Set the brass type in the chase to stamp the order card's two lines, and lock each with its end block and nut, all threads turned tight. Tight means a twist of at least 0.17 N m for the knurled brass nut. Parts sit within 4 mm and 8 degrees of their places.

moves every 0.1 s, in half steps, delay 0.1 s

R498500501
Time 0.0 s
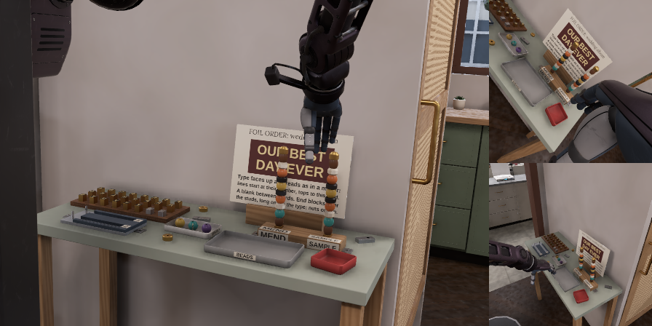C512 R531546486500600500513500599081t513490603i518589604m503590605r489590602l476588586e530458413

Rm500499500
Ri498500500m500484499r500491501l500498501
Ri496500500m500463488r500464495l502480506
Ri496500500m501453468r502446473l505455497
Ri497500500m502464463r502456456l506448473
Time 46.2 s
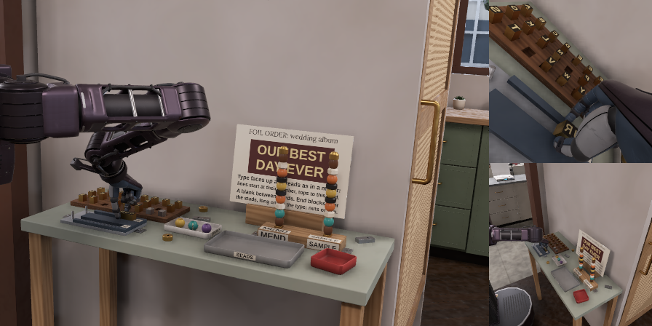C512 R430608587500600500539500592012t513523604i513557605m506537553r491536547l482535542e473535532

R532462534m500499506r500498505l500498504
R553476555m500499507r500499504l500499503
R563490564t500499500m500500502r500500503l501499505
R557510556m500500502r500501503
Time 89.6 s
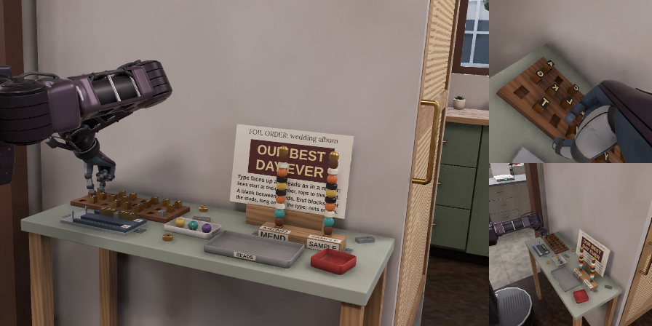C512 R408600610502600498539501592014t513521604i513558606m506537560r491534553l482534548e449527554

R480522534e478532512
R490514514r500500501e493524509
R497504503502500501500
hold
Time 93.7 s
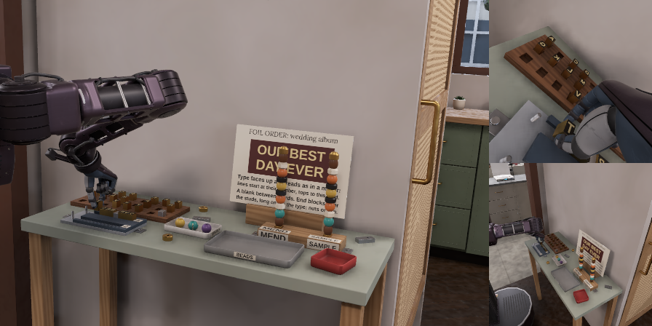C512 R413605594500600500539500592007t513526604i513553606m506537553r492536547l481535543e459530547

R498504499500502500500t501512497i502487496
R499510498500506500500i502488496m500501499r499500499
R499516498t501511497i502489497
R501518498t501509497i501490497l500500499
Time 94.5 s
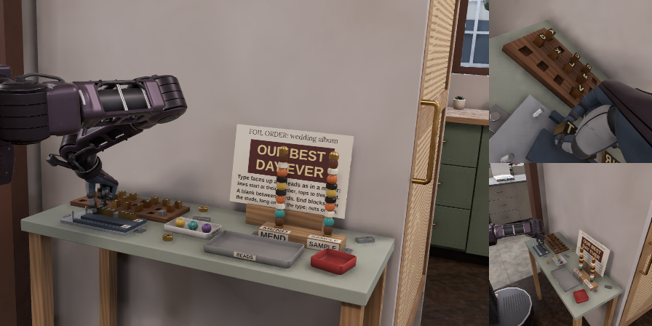C512 R414609594500600500541500591007t513525605i513552605m506538553r491536547l482535543e459533547

Ri500495499l500499502
hold
Rt500504499i500496499m499500502r500500501l500500501
Rt500502499i500498499m500500501
Rt501500500i500500499m500500499r500500499l500500499
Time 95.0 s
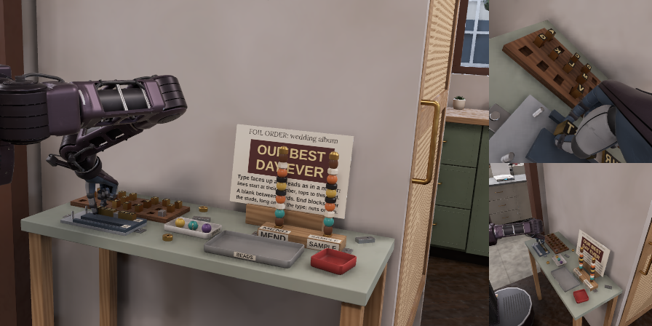C512 R414608594500600500541500591007t513525605i513552606m505537557r491535550l481534545e459533547

Rt500498500i500502500r500500499
Rt500496500i500504500m500500499
Rt500495500i500505500
hold
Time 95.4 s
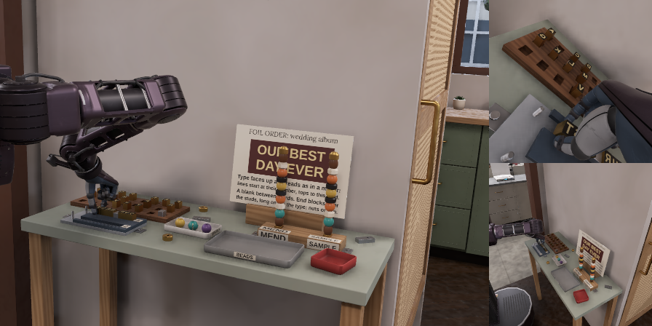C512 R414609593500600500541500591010t513523604i513554605m506537556r491535549l481534545e459533547

Rt500497500i499504501
Rt500497500i499503501
R498492499i499503501
R498474501t500500501i499504500e498474499
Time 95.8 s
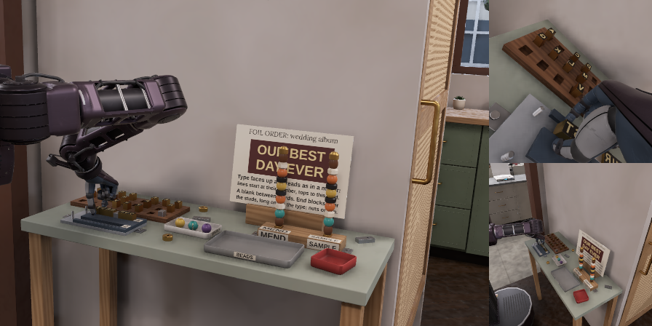C512 R414609593500600500541500591015t513519604i513557605m506537556r491535549l481534544e459533547

R503462518t500501500i500502500m500500501r500500501l501500501e498460499
R515460544i500499500m500501503r500500503l500500502e493460502
R526468576m500500505l501500503
R538480602500498500500t500501500m500500502r500500503
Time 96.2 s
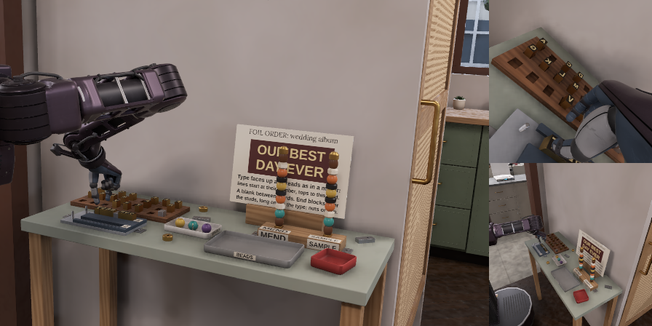C512 R416602599500600500541500591016t513520605i512559606m506537557r491535551l481534546e459527547

R543488618m500500502l500500502
R545496621502496499500m499500502r500500502
R538506606l500500501
R528518583l501500501
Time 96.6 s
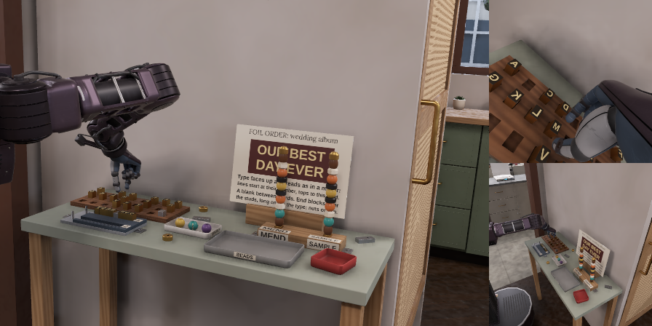C512 R424600621500600499539501592015t513521605i512559606m505537561r491535554l481533548e455527550

R518520553m500500502r500499501
R508514523l500500501
R501504504m500500501
hold
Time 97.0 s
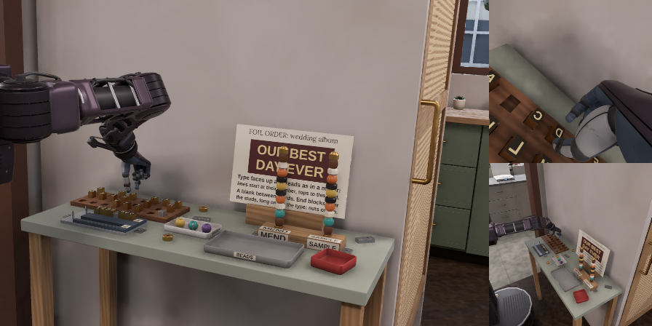C512 R428604630500600500539500592014t513521605i512559606m505536562r491534555l482533549e450533554

hold
hold
hold
R498512499
R498524499
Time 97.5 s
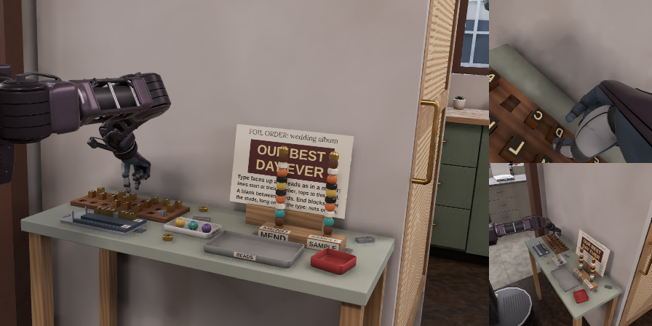C512 R428604630500600500539500592014t513521605i512559606m505536562r491534555l482533550e450533554

R496530499
R496524499500502500500
R498514499
hold
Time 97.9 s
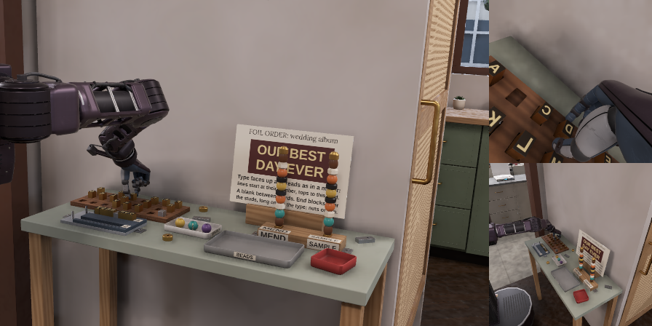C512 R428609630500600500540500592014t513521605i512559606m505536562r491534555l482533550e449536554

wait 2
Rt500505500i501493500l501499501
hold
Rt499505500
R498498499t500505499i501494498l500500499
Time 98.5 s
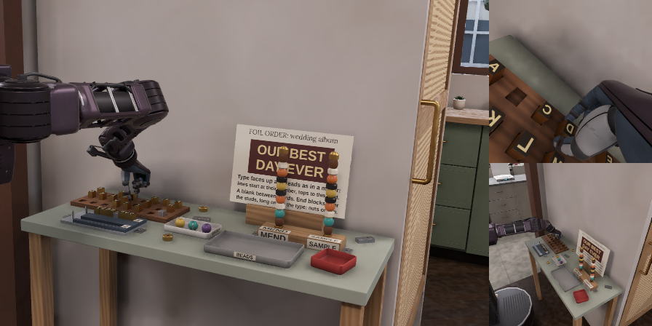C512 R428609630500600500540500592009t513524605i513554606m505536562r491534555l482533550e449537554

Rt500509497i501489496m500500498r500500498l500500498
Rt501510497m500500497l501500498
R498486499r500500497l501500498
R498464499t501514496i502487496m500500497l501500498
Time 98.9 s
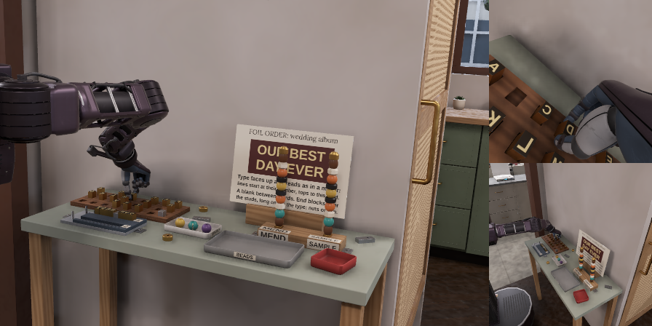C512 R428609630500600500540500592006t513525604i513551605m505537561r491534554l482533549e449537554

R499450481t502516495i503486495r500500498
R500452448m500500497r500500498l500500498
R502464411t501514496i502487496r500500498l500500498
R505476379500498500500t501512496i500488496m500500497r500500498
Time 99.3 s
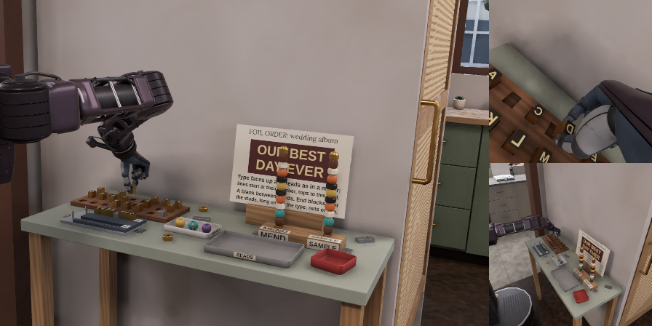C512 R428602626500600500540500592006t513526604i514551605m505537558r492534551l483533547e453530552

R504486360t501510497i500490497r500500498l500501498
R505492350t501508497i501491497m500500498r500501498
R505498352t501507498i501493498m500501498e559484431
R503502355t501506498i501494498m500501499l500501499e550492435
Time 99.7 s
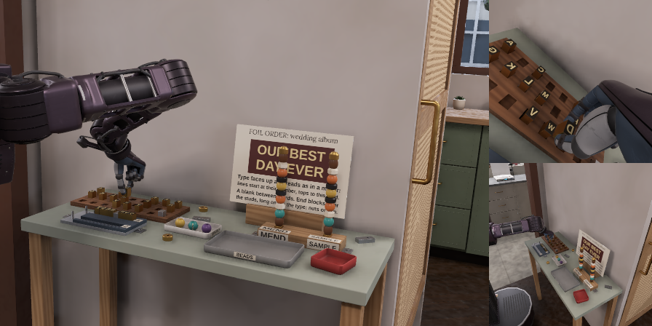C512 R429598601500600501539499592006t513526604i513552605m505537555r492534549l482534544e466524540

R502510374t501508498i501493498r500501500l500501500
R502516399t501509498i501491498
R502526434t502512497i502489497r500501499l500501500
R501534467i502488496m500500499
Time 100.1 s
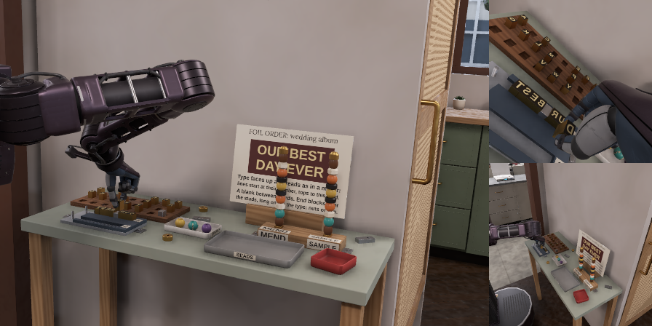C512 R430600577500600501539499592007t513526604i513552606m505538554r492535548l482535544e475525528

R501530488t501509498i502490497l500500499
R501516498498498499500t500506499i501493498
Rt500505499i501495499m500500501r500500501l500499500
Rt500504499i500496499m500499502r500500502l501499502
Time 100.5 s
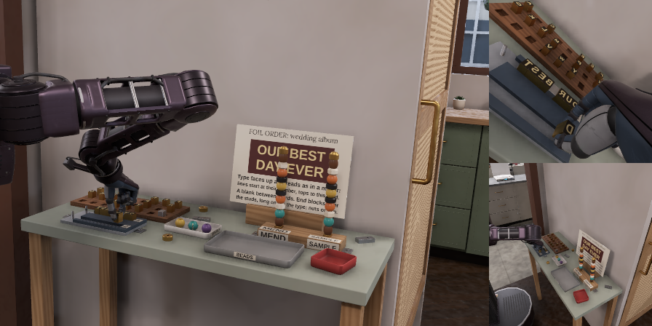C512 R431605572500600500539500592007t513525605i513552606m505538553r492535547l482535543e477529527

Rt500503499i500497499m500499503r500500503
R498500499t500502499i500498499m500499504r500499503l501499503
R498504501500502500500m500500504r500499503
R498510501500504500500l500500502
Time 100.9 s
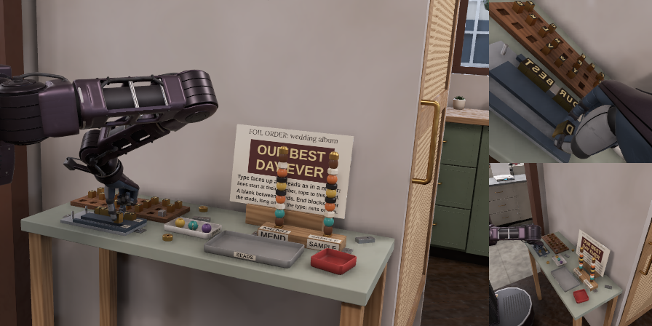C512 R431605572500600500538500592007t513525605i513552606m505536556r492535550l482534545e477529526

R498514501t501506498i501494498
R501516498t501511497i502489497m500500499r500500499l500500499
R503512497t501516495i502484494m500500498r500500498l500500498
R503508497t501517495i502483494m500500497
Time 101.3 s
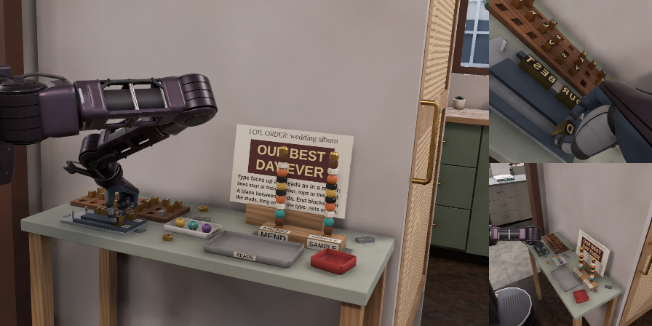C512 R431608573500600500540500592006t514526604i513552605m505537558r492534552l482534547e476531527

Rr500500498l500501498
R500502500t501516495i503484494m500500498r500500498
Rt501514495i502486495m500500498l500501498
Rt501512496i502488496r500501498
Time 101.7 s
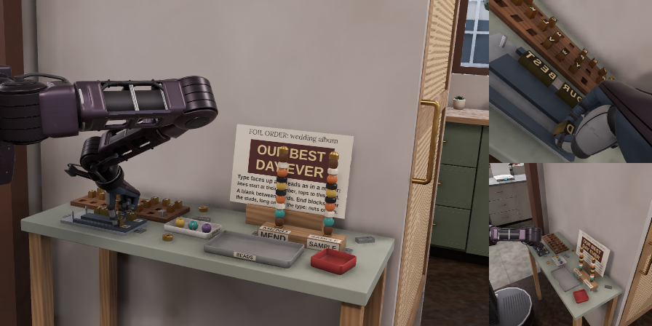C512 R432609572500600500540500592006t513526604i513551605m505537555r492534549l482534544e477532527

Rt500510497i501490497m500501498l500501499
Rt500505499i501495499m500500499
Rt500501500i500499500m500500501r500499501l500500501
Rt500498500i500502500r500499501
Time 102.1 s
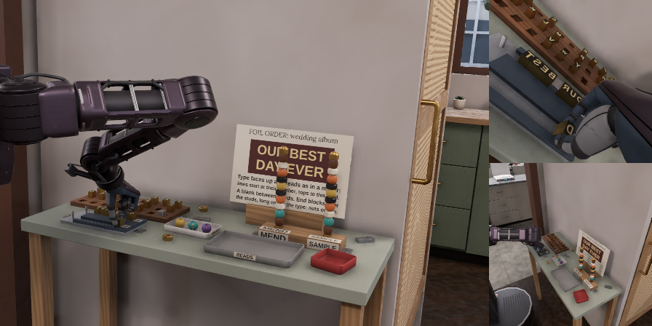C512 R432609572500600500540500592007t513525604i513551605m505537553r492535548l482535543e477532526

Rt500497500i499505500
Rt500497500
Ri500504500
Rt500497500i500503500
